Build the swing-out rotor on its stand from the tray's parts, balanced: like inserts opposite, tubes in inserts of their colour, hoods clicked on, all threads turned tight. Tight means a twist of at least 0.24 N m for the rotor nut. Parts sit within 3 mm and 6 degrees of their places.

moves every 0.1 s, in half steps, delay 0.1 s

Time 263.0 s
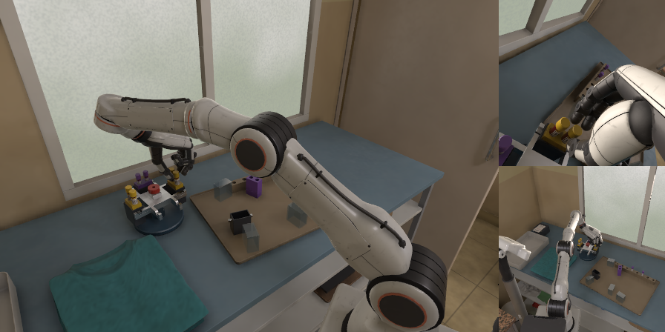C532 R447638461505600507573492568023t521545677i533588678m509589677r486556594l470556584e512571378

R561494458506512506500t500490500i500510500m500510500
R575504448507516507500
R586510441508520510500
R590518439509520508500
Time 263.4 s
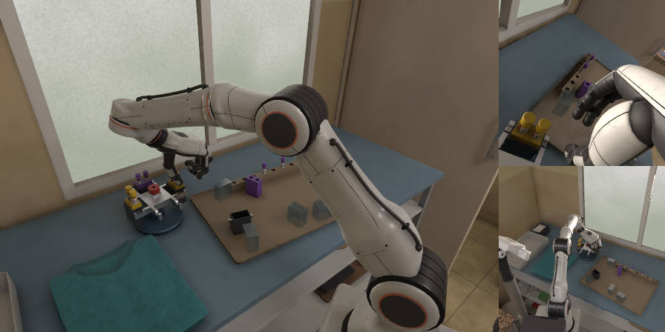C532 R460638452500599512579493560042t521535677i533598678m509599678r486557594l470556584e523556371

R594522436509522508500
R592524435510522506500
R591524437510522506500
R591526437510522506500
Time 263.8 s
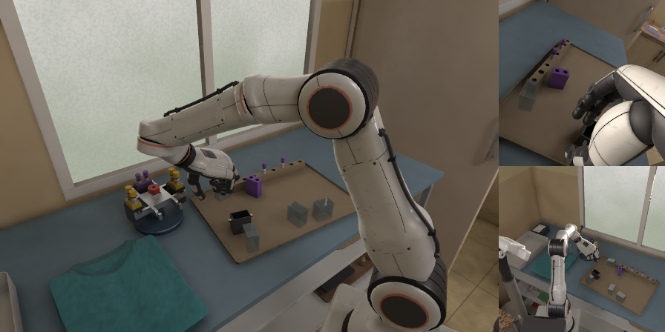C532 R482644437494597522589495545043t521534677i533599678m509599678r486557594l470556584e541540359

R591526437510522504500
R589528437510520504500
R584532441510520504500
R566532454508518503500
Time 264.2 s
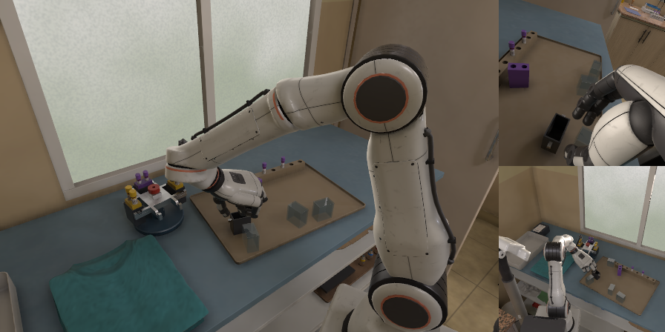C532 R499649426493595530594497533043t521534677i533599678m509599678r486557594l470556584e551536353

R541528472504512500500
R522520488
hold
hold
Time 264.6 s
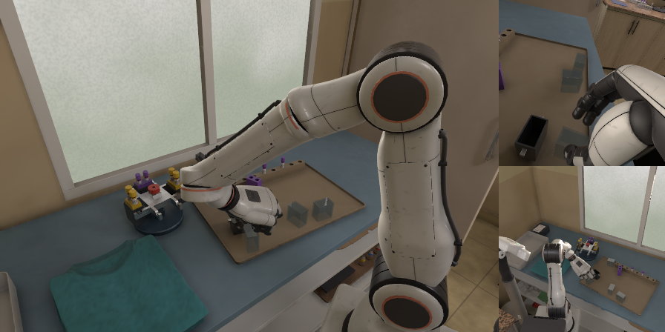C532 R507654421494594534596497526043t521534677i533599678m509599678r486557594l470556584e555535350

R500498500
hold
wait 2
R500500500
hold
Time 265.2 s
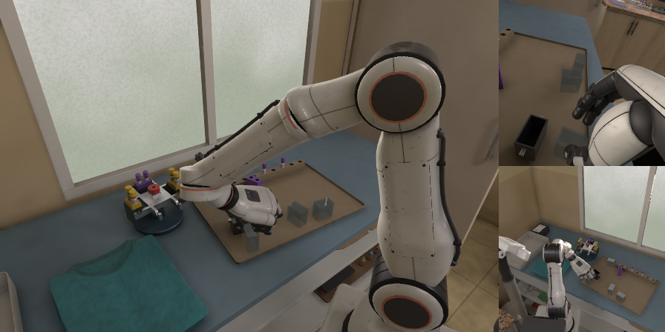C532 R507655421494594534597497526043t521534677i533599678m509599678r486557594l470556584e554535351

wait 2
R502508501
R502520501
R500536500
R500544500500498500500
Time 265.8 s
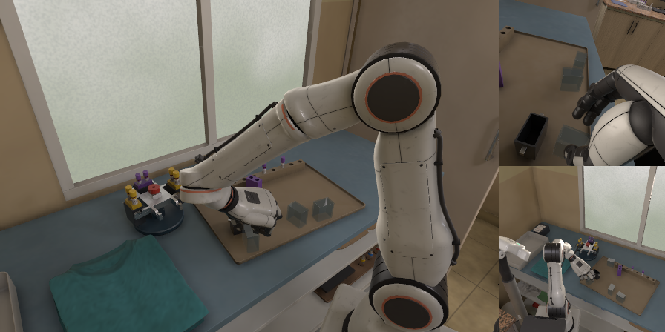C532 R507658421494594534597496526043t521534677i533599678m509599678r486557594l470556584e551536352

R500538500
R503524499
R503510499
R503502499
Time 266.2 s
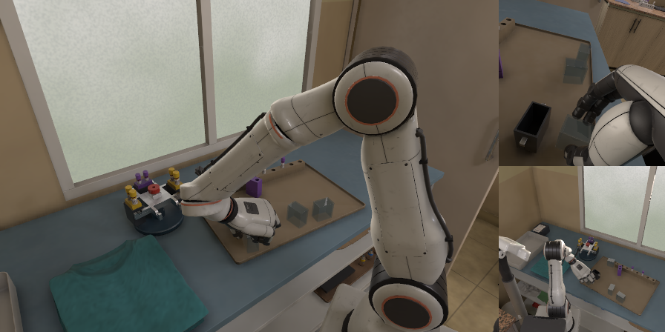C532 R507665421494594534596496527043t521534677i533599678m509599678r486557594l470556584e548537354

hold
Rt500504500i500496500m500498500
Rt500506500i500494500m500495500
Ri500494500
Rt500505500i500494499m500495500
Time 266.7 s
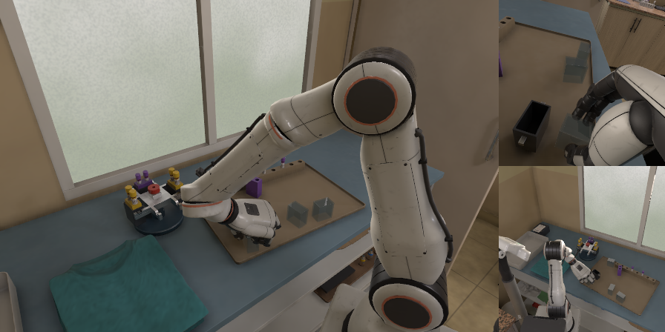C532 R507665421494594534596496527035t521538677i533594679m509596678r486557594l470556584e548537354

Rt500499500i500498499m500495500
hold
Rt501508498i500496499m500498499
Rt502522494i499490498m500494497r500501497l500500497
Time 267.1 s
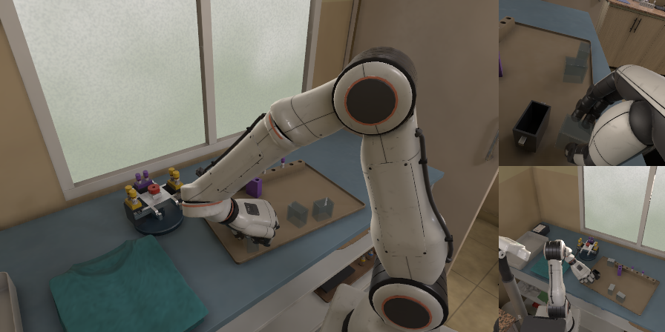C532 R507665421494594534596496527034t521537677i533593678m509592678r486557594l470556584e548537354

Rt503534490i498485496m499489495r500500496l501500496
Rt503534489i498483495m499486494r500500496l501501496
Ri498482495m499485494r500500496l501501496
Rr500501496
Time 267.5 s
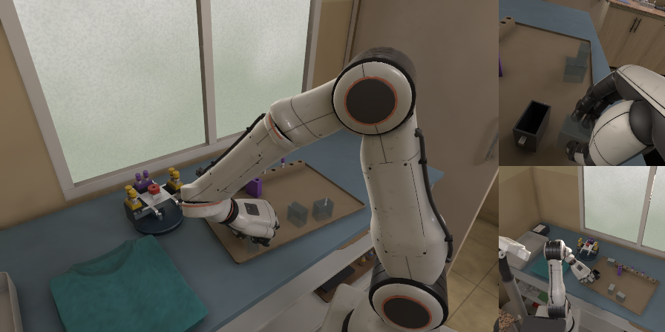C532 R506665421494594534596496527030t521541676i534592678m509593677r486557590l470556581e548537354

Rr500501496l501501497
Rr500501496l500501497
hold
R500498500t504533489r500501496l500501497
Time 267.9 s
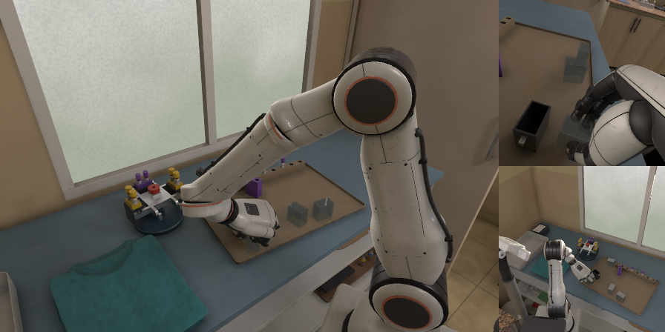C532 R507665421494594534596496527030t521541676i534592678m509593677r486557585l470558577e548537354

R500484500
R497466501r500501497l500501497
R483442504500498500500
R464426508500494500500r499502498
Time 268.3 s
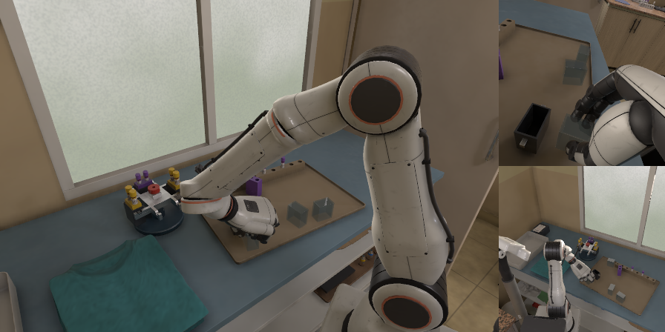C532 R506660421494594534596496527030t521541676i534592678m509593677r486558581l469559573e551536352

R443422512500492500500
R428428517503490499500
R417440519503488499500
R410448519502486501500
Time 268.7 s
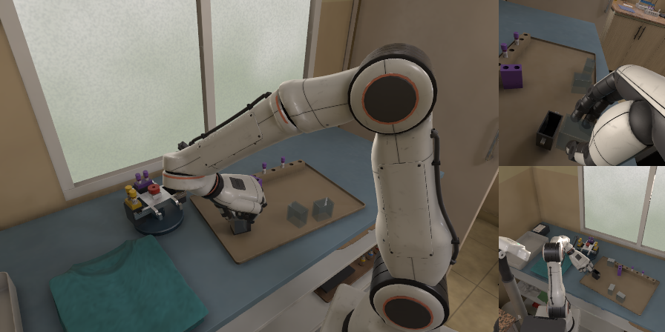C532 R493644423492594534594496533030t521541676i534592678m509593677r486560580l469559572e550536351

R406456519502484501500
R405462521503484499500
R402464521502484501500
R402464521502484501500
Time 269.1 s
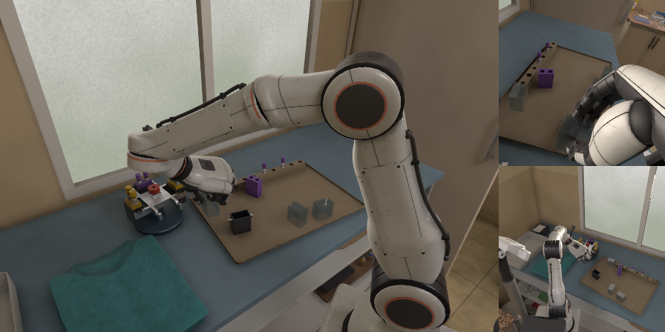C532 R475636427490594533591495542030t521541676i534592678m509592677r486560580l469559572e542539353

R403462520502484501500
R403462520502484504500
R405464521502484504500
R403464520503484502500
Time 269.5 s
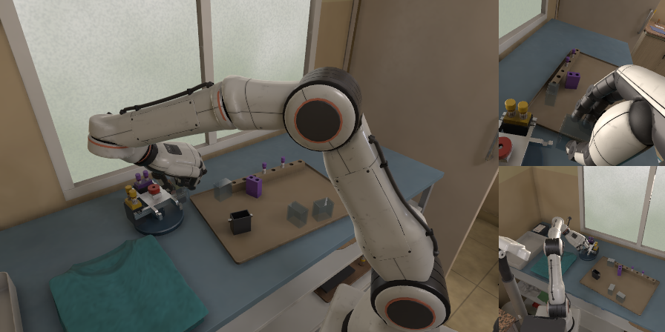C532 R451627432486594532585495552030t521541676i534592678m509592677r486560580l469559572e527548357

R403466520503484502500
R402470521502484504500
R406482522502484504500
R413496519502484504500t505533489i497482494r500502499
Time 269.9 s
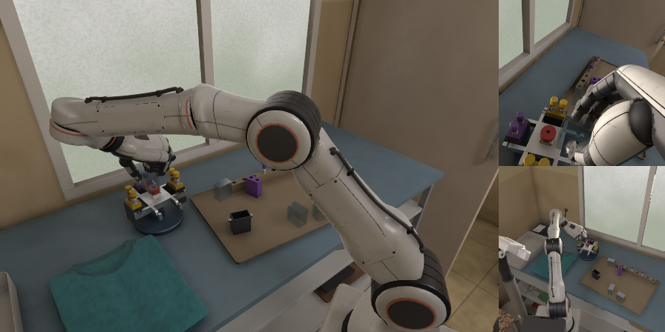C532 R432621435484594531580494560030t521541676i534592678m509592677r486560580l469559572e517556360

R440514512
R472522506502494504500
R493516503
R500502500
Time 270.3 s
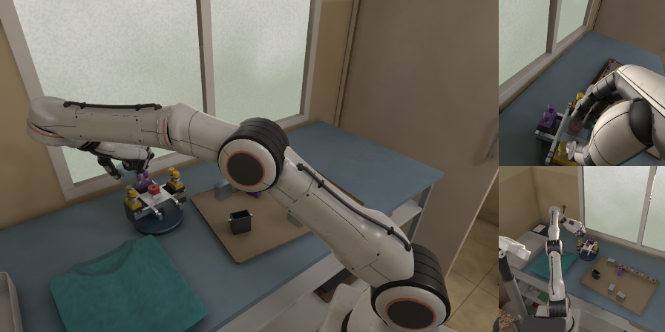C532 R418623438481593530575494565030t521541676i534591678m509592677r486561579l469559572e508567362

hold
hold
R503506502500498500500
R503514502
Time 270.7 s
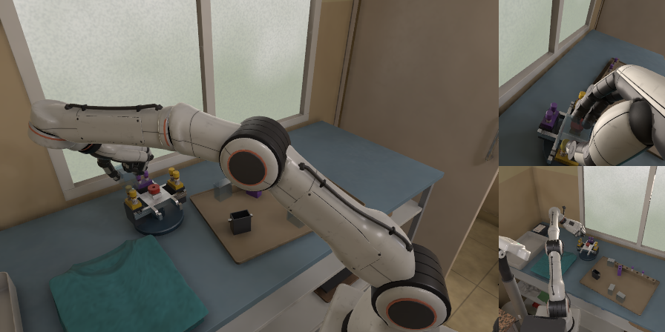C532 R418624438480593531575495566030t521541676i534591678m509592677r486561579l469559572e508566362

R504524500
R504534500
R504538500
R503536499
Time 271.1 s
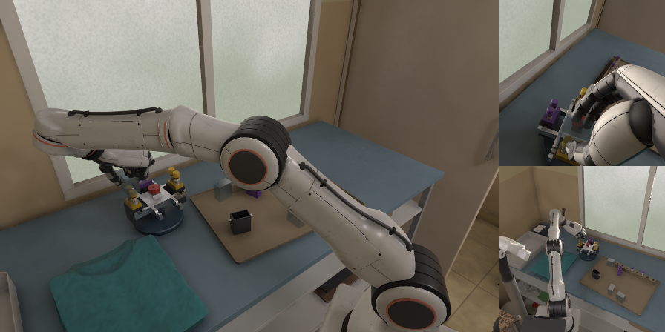C532 R418629438480593530574494567030t521541676i534591678m509592677r486561579l469559572e508566362

R503526499
R503516499
R503506499498500499500
hold
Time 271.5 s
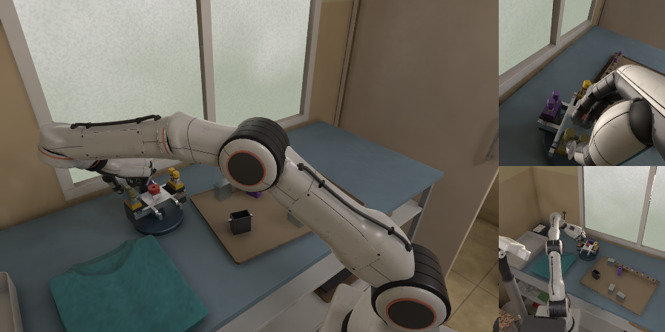C532 R418636438480593531574494567030t521541676i534591678m509592677r486561579l469559572e508567362

hold
hold
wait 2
R504498500
hold
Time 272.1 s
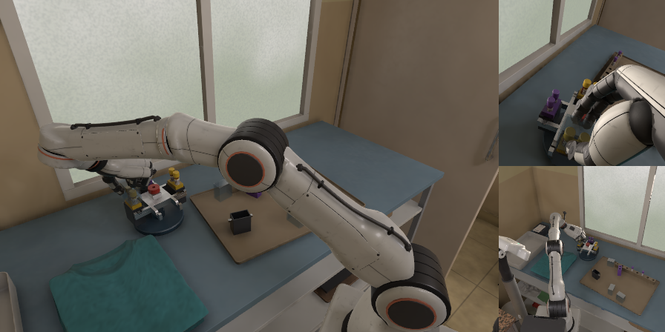C532 R418636438480593530574494567030t521541676i534591678m509592677r486561579l469559572e508567362

hold
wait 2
R504500500500500504500
R504504500t506533488i497482494
R505506503
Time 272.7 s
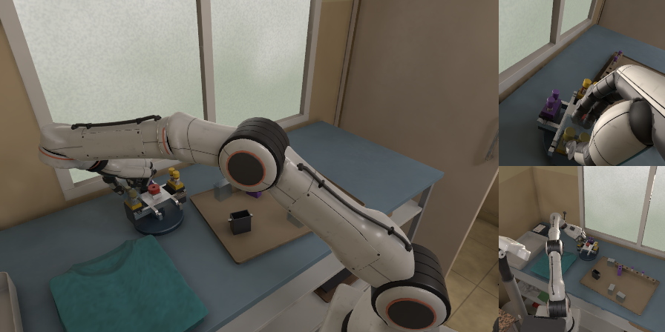C532 R419636438479593530574496567030t521541676i534591678m509592677r486561579l469559572e509566362

R503510502499500502500
R502512501
R503514499
R502520501
